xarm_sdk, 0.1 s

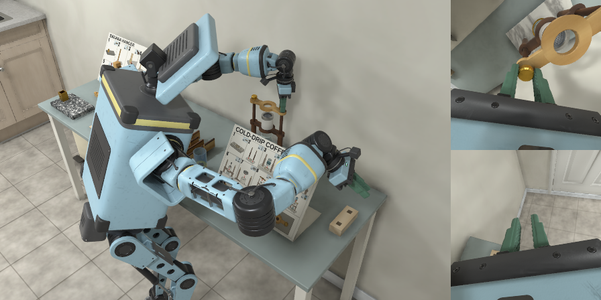R 551 -532 351, 56 -53 -64, -69 -72 0, 19. L 628 63 292, 0 1 -100, 43 90 1, 25. Base. Camera -181 -1178 1207, 32 72 -61, 91 -42 -3
right.set_servo_cartesian([550.7, -531.8, 350.8, -179.9, -50.4, -43.9])
right.set_gripper_position(148)
left.set_servo_cartesian([627.9, 62.6, 292.1, 179.7, -0.3, 154.5])
left.set_gripper_position(196)
base.move(0.0, 0.0, 0.0)

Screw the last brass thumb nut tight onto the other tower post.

right.set_servo_cartesian([550.4, -531.7, 351.0, -179.9, -50.4, -43.9])
left.set_servo_cartesian([627.0, 62.9, 294.1, 179.6, -0.3, 154.5])
left.set_gripper_position(149)
